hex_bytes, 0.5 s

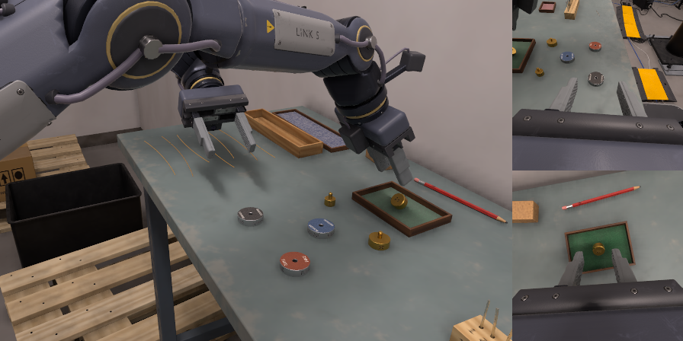R 213 296 624, 48 85 21, 39 0 -92, 42. L -38 284 677, 35 45 -82, -92 0 -39, 59. Camera 374, 1 44 90, 100 -1 0

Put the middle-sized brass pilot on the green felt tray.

8E18095A18008008009F4800800800800800800769
